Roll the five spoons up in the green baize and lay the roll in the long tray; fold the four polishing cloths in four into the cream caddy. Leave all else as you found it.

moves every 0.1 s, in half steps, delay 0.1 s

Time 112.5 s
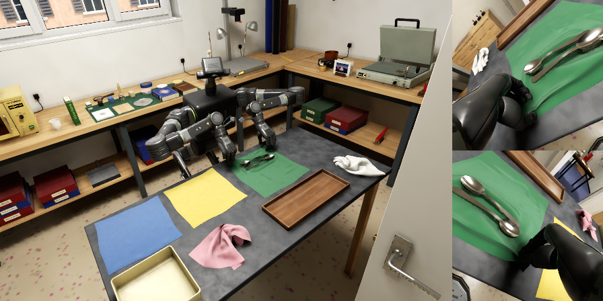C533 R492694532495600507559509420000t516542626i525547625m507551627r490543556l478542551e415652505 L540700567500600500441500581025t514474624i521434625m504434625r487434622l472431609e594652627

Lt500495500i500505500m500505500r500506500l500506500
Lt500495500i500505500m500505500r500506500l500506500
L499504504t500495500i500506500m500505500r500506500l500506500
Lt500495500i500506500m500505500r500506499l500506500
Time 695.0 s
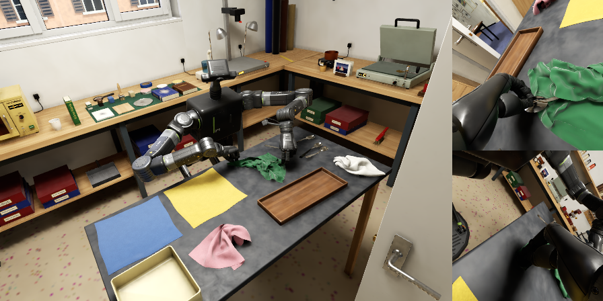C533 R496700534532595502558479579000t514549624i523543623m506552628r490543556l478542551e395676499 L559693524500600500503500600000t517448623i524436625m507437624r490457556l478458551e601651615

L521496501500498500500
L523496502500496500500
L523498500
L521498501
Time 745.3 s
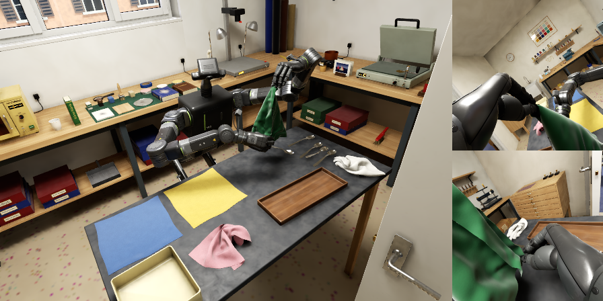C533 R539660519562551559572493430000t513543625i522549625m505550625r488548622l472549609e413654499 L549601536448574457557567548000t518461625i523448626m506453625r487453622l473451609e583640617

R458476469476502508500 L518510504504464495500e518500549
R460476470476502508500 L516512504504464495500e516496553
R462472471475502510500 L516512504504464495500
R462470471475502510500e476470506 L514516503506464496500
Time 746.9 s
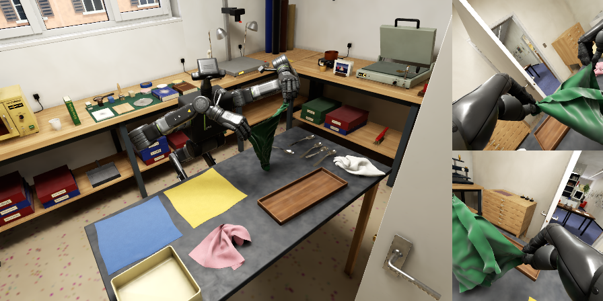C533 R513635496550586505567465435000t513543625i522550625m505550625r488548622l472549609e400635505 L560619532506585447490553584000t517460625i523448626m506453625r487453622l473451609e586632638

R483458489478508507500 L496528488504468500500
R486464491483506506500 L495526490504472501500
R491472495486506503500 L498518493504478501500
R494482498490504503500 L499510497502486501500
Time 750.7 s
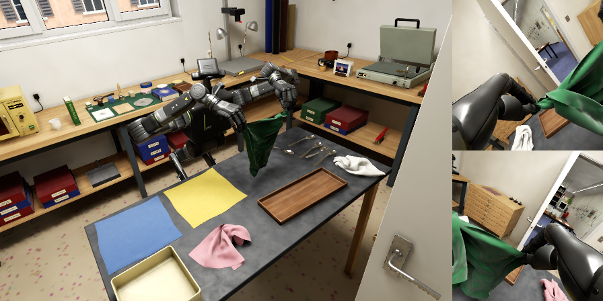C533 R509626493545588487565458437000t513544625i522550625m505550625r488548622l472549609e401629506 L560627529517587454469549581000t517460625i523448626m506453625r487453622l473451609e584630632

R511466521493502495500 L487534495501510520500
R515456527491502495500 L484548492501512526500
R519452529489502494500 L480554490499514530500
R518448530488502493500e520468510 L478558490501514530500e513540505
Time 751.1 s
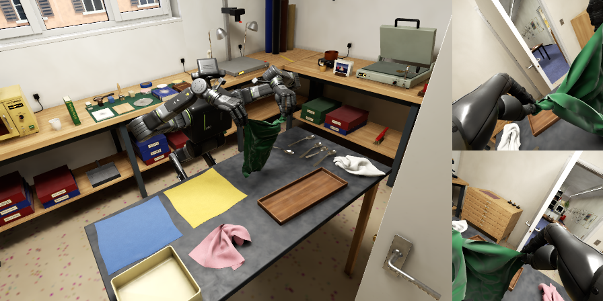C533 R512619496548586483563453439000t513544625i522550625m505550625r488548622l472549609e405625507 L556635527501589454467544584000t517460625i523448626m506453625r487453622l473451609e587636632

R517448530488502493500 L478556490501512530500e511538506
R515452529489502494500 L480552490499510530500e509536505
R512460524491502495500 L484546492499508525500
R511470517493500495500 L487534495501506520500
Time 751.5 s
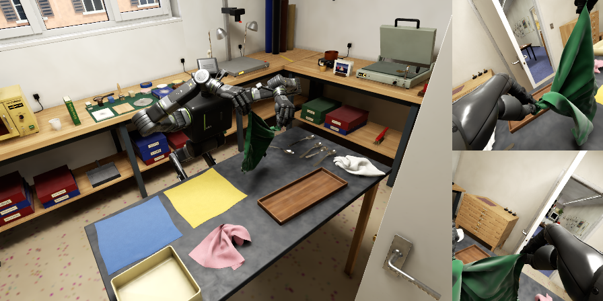C533 R515611501550583476561446441000t513544625i522549625m505550625r488548622l472549609e407621509 L552645525482588455466537587000t517460625i523448626m506453625r487453622l473451609e588641633

R507480511495500496500 L491520496500504511500
L494508500500502506500
R499494504
hold
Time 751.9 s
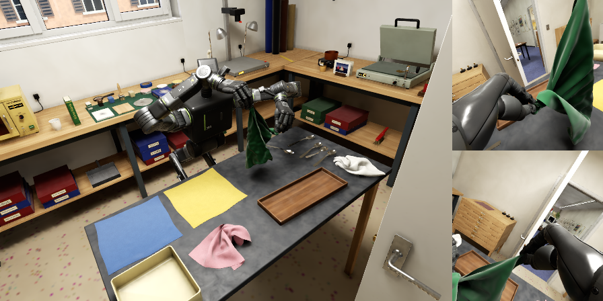C533 R517607503552581473559443443000t513544625i522549625m505550625r488548622l472549609e410619510 L550650524472585456466534588000t517460625i523448626m506453625r487453622l473451609e589646634

hold
R497498501
hold
hold
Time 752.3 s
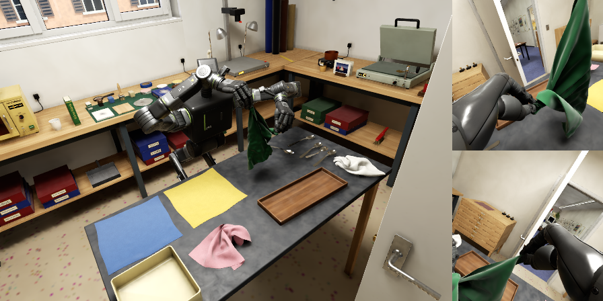C533 R517606503552581473559443443000t513544625i522549625m505550625r488548622l472549609e410619510 L550650524472585456466534588000t517460625i523448626m506453625r487453622l473451609e589646634

hold
Lt502469485i496518492m499506496r500497500l499497500
Lt500489494i498503497m498494499r500492500l499493500
Lt498509499i498488500m498483500r499483500l499482500
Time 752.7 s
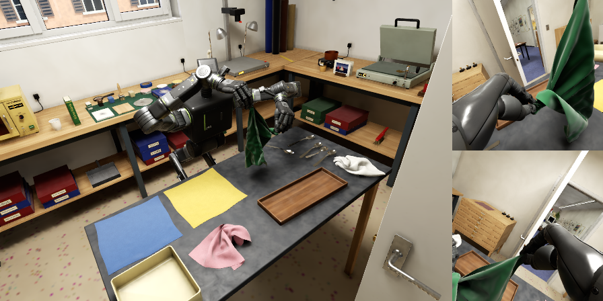C533 R517607503552581473559443443000t513544625i522549625m505550625r488548622l472549609e410619510 L550650524472585456466534588000t517460625i523448626m506453625r487453622l473451609e589646634

Lt498515499i499485500m498485500r500486500
Lt498518501i498485499m499483501r501492499l500490500
Lt499511500i499492499m500492500r501493500l501494500
Lt500503500i499498499m500496500r500495500
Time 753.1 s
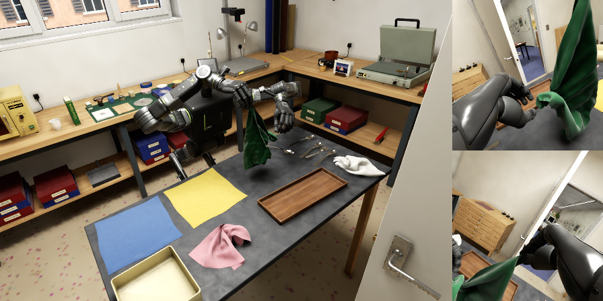C533 R517607503552581473559443443000t513544625i522549625m505550625r488548622l472549609e410619510 L550650524472585456466534588025t515473624i521433626m504434625r488437621l472434610e589646634

Li500501500
hold
hold
hold
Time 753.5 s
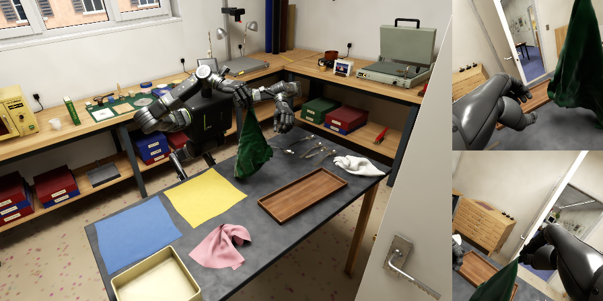C533 R517607503552581473559443443000t513544625i522549625m505550625r488548622l472549609e410619510 L550650524472585456466534588027t515474624i521432625m504432625r488432622l472431610e589646634

hold
R499496504 L501500503499502502500
R500494504498502499500 L507502505500502504500
R502492507496502499500 L515506510500500513500
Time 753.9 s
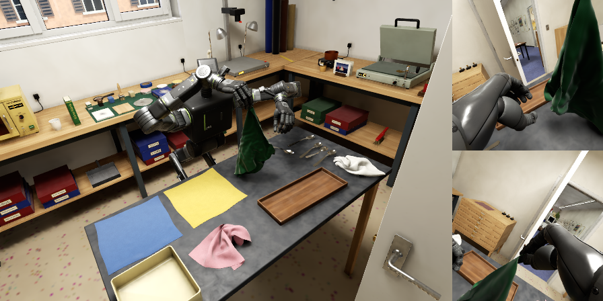C533 R517606503552581473559443443000t513544625i522549625m505550625r488548622l472549609e410618510 L550651525471585456466533588027t515474624i521433625m504432625r487432622l472431610e589646634

R503488510492502499500 L522510515501500520500
R505486510490504498500 L531514520500500528500
R508482514490504498500 L534518523499502532500
R508484514490504498500 L538522525498500533500
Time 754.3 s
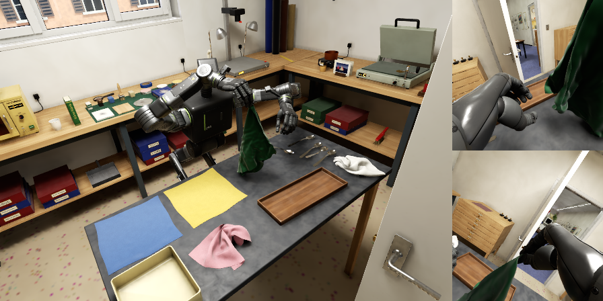C533 R518605504553579469558440444000t513544625i522549625m505550625r488548622l472549609e411617510 L554653527461581457462529588027t515474624i521433625m504432625r487432622l472431610e590650638

R508482514490506498500 L536522522497500535500
R507486511490506498500 L532524518497500535500
R504486512488506498500 L527524512495498535500
R503488510488506498500 L524526509495498535500
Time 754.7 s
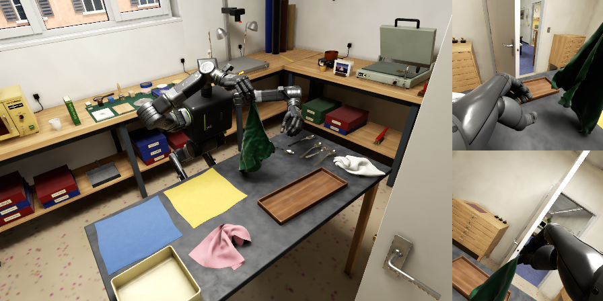C533 R520602506552576462555436447000t513544625i522549625m505550625r488548622l472549609e413614512 L560657531443569456457520588027t515474624i521433625m504432625r487432622l472431610e591657646

R503488510490506498500 L521526508495496535500
R503490508490506498500 L517526506494496532500
R503492508490504498500 L516524504493496529500
R500494506 L511516504496498522500e497516514
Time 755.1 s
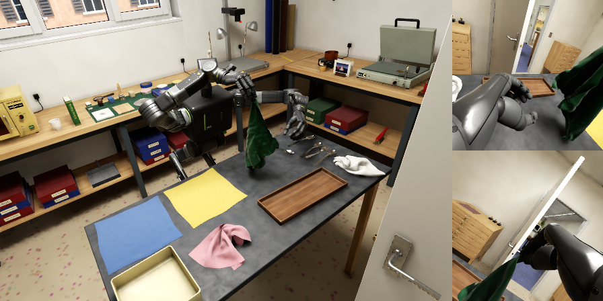C533 R521600507551573454552432449000t513544625i522549625m505551625r488548622l472549609e416612513 L565662532430553452451512586027t515474624i521433625m504432625r487432622l472431610e590663651

R499494504496502499500 L506512502498498516500
R497496503498502499500 L501504503
hold
hold
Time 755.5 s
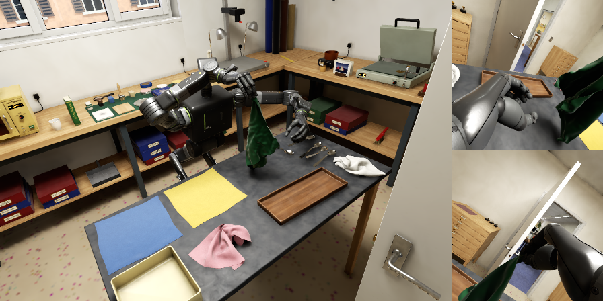C533 R522599508551571451551430451000t513544625i522549625m505551625r488548622l472549609e416611513 L566664532424543451449508585027t515474624i521433625m504432625r487432622l472431610e590666653

hold
hold
hold
hold
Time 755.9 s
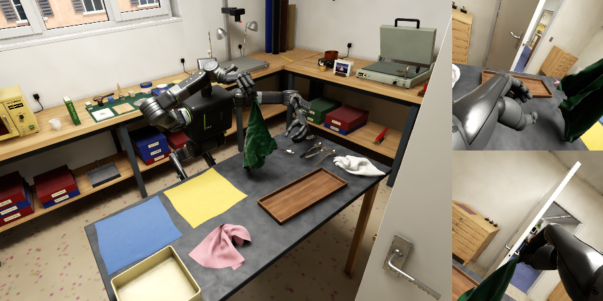C533 R522599508551571451551430451000t513544625i522549625m505551625r488548622l472549609e416611513 L567664533424543450448508585027t515474624i521433625m504432625r487432622l472431610e590666654

hold
hold
hold
hold
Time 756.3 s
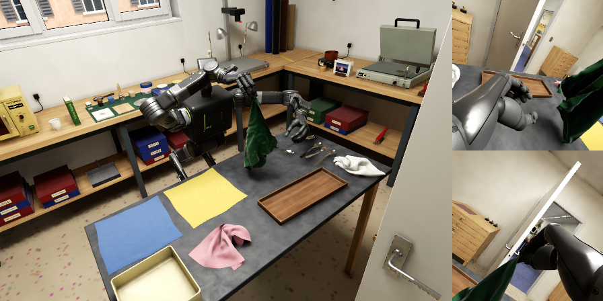C533 R522599508551571451551430451000t513544625i522549625m505551625r488548622l472549609e416611513 L567664533424543450448508585027t515474624i521433625m504432625r487432622l472431610e590666654

L496496499
R496498500 L494496498
hold
hold
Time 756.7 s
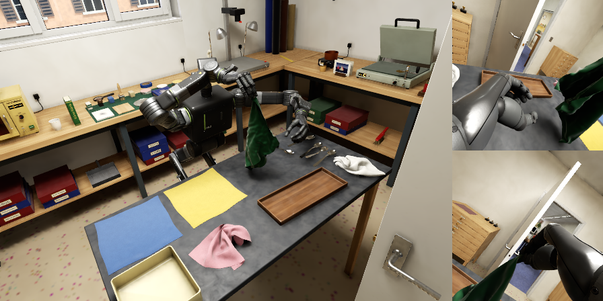C533 R522599508551571451551430451000t513544625i522549625m505551625r488548622l472549609e416611513 L566664532424543450449508585027t515474624i521433625m504432625r487432622l472431610e590666653

hold
hold
hold
hold
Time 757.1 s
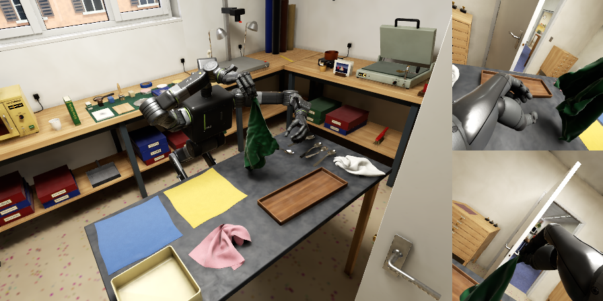C533 R522599508551571451551430451000t513544625i522549625m505551625r488548622l472549609e416611513 L566664532424543450449508585027t515474624i521433625m504432625r487432622l472431610e590666653

hold
hold
hold
hold
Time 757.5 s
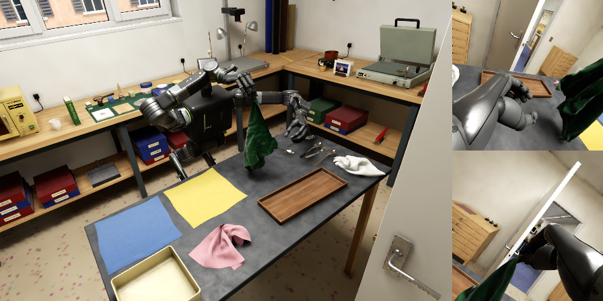C533 R522599508551571451551430451000t513544625i522549625m505551625r488548622l472549609e416611513 L566664532424543450449508585027t515474624i521433625m504432625r487432622l472431610e590666653

hold
hold
hold
hold
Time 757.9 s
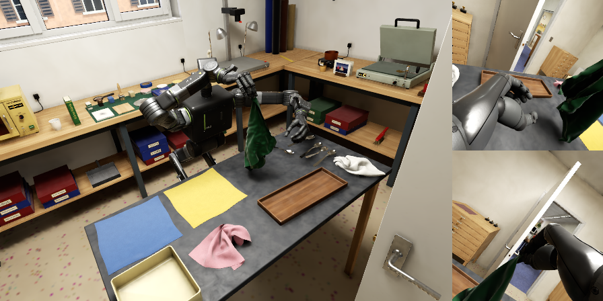C533 R522599508551571451551430451000t513544625i522549625m505551625r488548622l472549609e416611513 L566664532424543450449508585027t515474624i521433625m504432625r487432622l472431610e590666653

hold
hold
hold
hold
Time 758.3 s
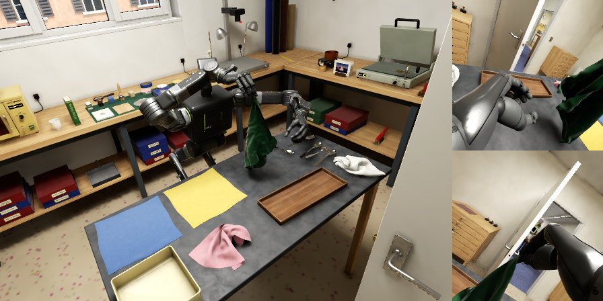C533 R522599508551571451551430451000t513544625i522549625m505551625r488548622l472549609e416611513 L566664532424543450448508585027t515474624i521433625m504432625r487432622l472431610e590666653

hold
hold
hold
hold
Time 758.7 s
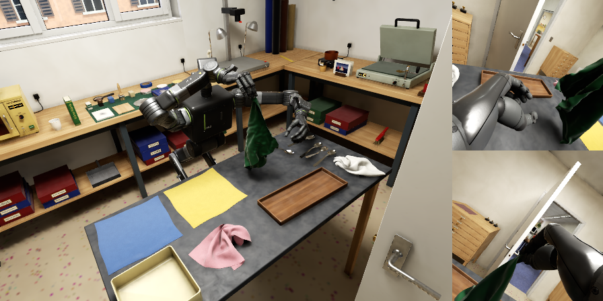C533 R522599508551571451551430451000t513544625i522549625m505551625r488548622l472549609e416611513 L566664532424543450448508585027t515474624i521433625m504432625r487432622l472431610e590666653

hold
hold
hold
hold
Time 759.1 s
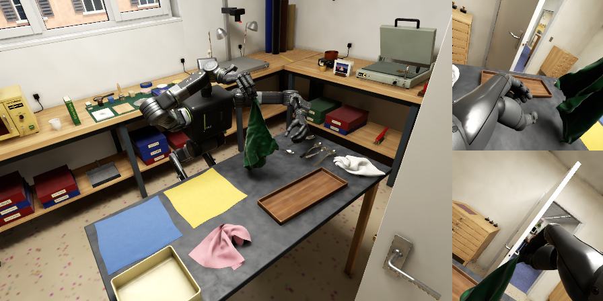C533 R522599508551571451551430451000t513544625i522549625m505551625r488548622l472549609e416611513 L566664532424543450449508585027t515474624i521433625m504432625r487432622l472431610e590666653

hold
hold
hold
hold
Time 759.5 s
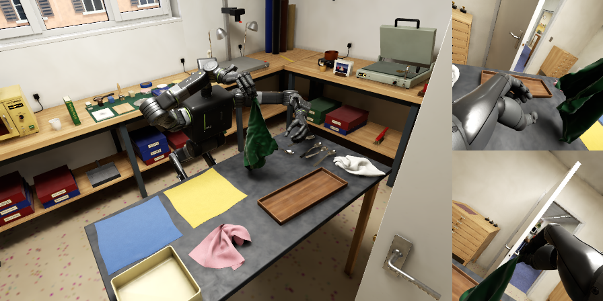C533 R522599508551571451551430451000t513544625i522549625m505551625r488548622l472549609e416611513 L566664532424543450449508585027t515474624i521433625m504432625r487432622l472431610e590666653

hold
hold
hold
hold
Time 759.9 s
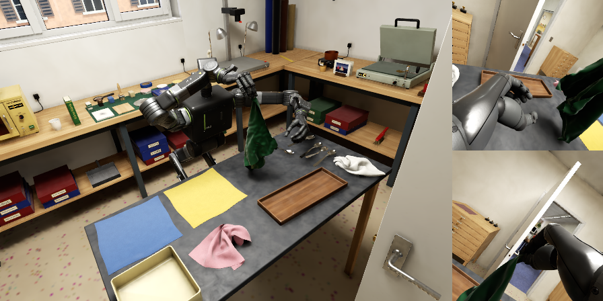C533 R522599508551571451551430451000t513544625i522549625m505551625r488548622l472549609e416611513 L566664532424543450449508585027t515474624i521433625m504432625r487432622l472431610e590666653

hold
hold
hold
hold
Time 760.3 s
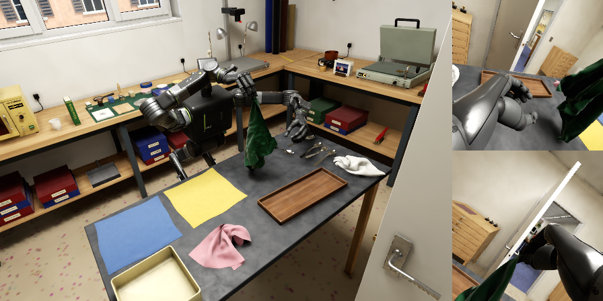C533 R522599508551571451551430451000t513544625i522549625m505551625r488548622l472549609e416611513 L566664532424543450449508585027t515474624i521433625m504432625r487432622l472431610e590666653

hold
hold
hold
hold
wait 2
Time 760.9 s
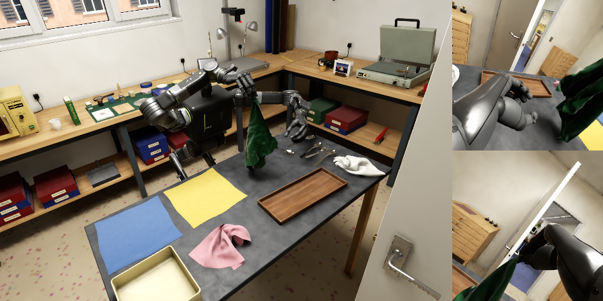C533 R522599508551571451551430451000t513544625i522549625m505551625r488548622l472549609e416611513 L566664532424543450449508585027t515474624i521433625m504432625r487432622l472431610e590666653

hold
hold
hold
hold
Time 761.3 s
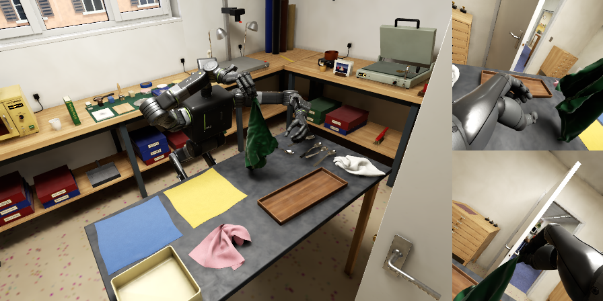C533 R522599508551571451551430451000t513544625i522549625m505551625r488548622l472549609e416611513 L566664532424543450449508585027t515474624i521433625m504432625r487432622l472431610e590666653

hold
hold
hold
hold
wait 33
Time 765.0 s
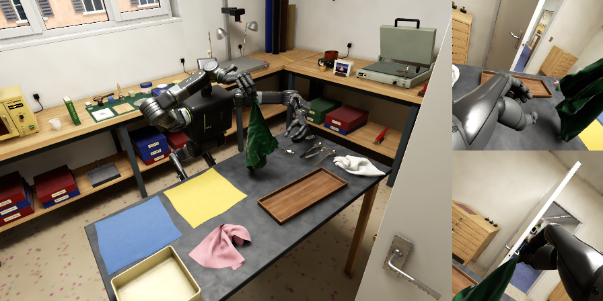C533 R522599508551571451551430451000t513544625i522549625m505551625r488548622l472549609e416611513 L566664532424543450449508585027t515474624i521433625m504432625r487432622l472431610e590666653

hold
hold
hold
hold
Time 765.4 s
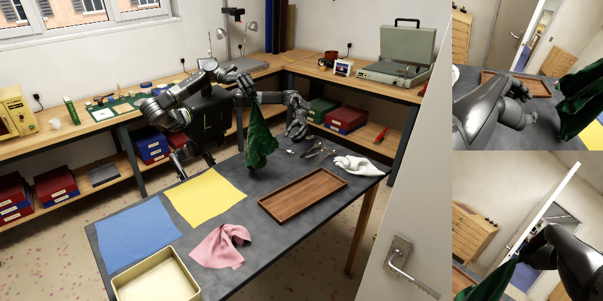C533 R522599508551571451551430451000t513544625i522549625m505551625r488548622l472549609e416611513 L566664532424543450449508585027t515474624i521433625m504432625r487432622l472431610e590666653

hold
hold
hold
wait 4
L495496492499502502500t500503500i500496500m500496500r500496500l500495500
